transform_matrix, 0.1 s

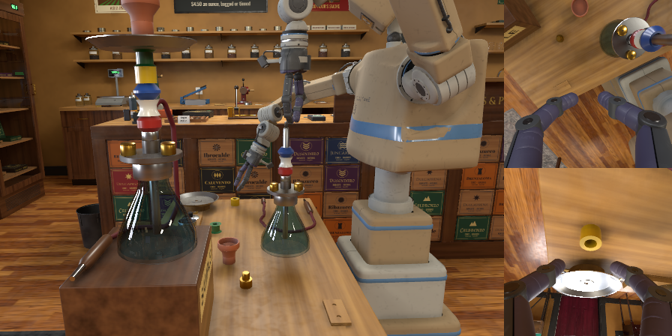R 462 -329 78, 50 8 -86, -17 99 0, 53, tips 0 -35 146, 0 34 147. L 326 204 385, 0 0 -100, -45 -89 0, 22, tips 0 20 146, 0 -19 147. Base. Camera 444 1052 462, -3 -97 -22, -100 3 -1
right matrix: -0.852 -0.168 0.497 0.462 -0.145 0.986 0.084 -0.329 -0.504 -0.001 -0.864 0.078; gripper: 0.053; thumb: 0.000 -0.035 0.146; index: 0.000 0.034 0.147
left matrix: 0.893 -0.451 -0.002 0.326 -0.451 -0.893 -0.003 0.204 -0.001 0.003 -1.000 0.385; gripper: 0.022; thumb: 0.000 0.020 0.146; index: 0.000 -0.019 0.147
base: 0.000 0.000 0.000

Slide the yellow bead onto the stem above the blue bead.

right matrix: -0.852 -0.169 0.495 0.467 -0.147 0.986 0.084 -0.324 -0.502 -0.001 -0.865 0.049; gripper: 0.044; thumb: 0.000 -0.033 0.145; index: 0.000 0.030 0.146
left matrix: 0.893 -0.451 -0.002 0.326 -0.451 -0.893 -0.004 0.204 -0.001 0.004 -1.000 0.385; gripper: 0.023; thumb: 0.000 0.019 0.146
base: 0.000 0.000 0.001
